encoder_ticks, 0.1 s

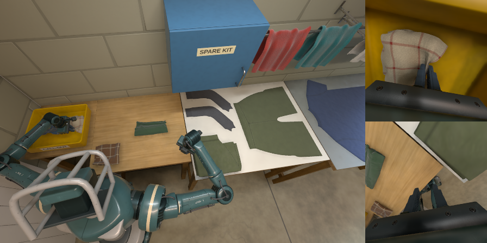R joints 59 71 -36 119 -80 108 -111, 365 -307 159, 2 17 -99, -37 -91 -16, 33. L joints 88 80 -96 92 85 -74 -61, 446 498 23, 14 4 -99, -95 -28 -15, 7. Torso joints 323. Base. Camera 42 -324 1080, 49 5 -87, 14 -99 2
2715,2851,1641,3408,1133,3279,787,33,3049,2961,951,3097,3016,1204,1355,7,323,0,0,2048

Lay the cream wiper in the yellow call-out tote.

2715,2851,1641,3408,1133,3279,787,33,3049,2963,951,3100,3016,1203,1356,46,323,0,0,2048
